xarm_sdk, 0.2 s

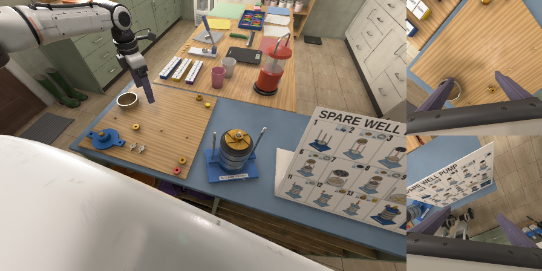R 360 -400 1202, 0 0 -100, -48 -88 0, 128. L 526 454 935, 0 0 -100, -51 -86 0, 112. Base. Head 23 54. Camera 137 28 1357, 54 23 -81, 39 -92 0
right.set_servo_cartesian([360.3, -399.6, 1201.6, 180.0, 0.1, -28.5])
right.set_gripper_position(850)
left.set_servo_cartesian([525.8, 453.8, 934.9, 179.9, 0.1, -30.8])
left.set_gripper_position(746)
base.move(0.0, 0.0, 0.0)
head.move(22.8, 54.4)

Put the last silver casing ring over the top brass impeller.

right.set_servo_cartesian([360.3, -399.5, 1201.6, 180.0, 0.1, -28.5])
left.set_servo_cartesian([531.0, 504.7, 920.4, 180.3, 0.1, -30.7])
head.move(22.7, 54.3)
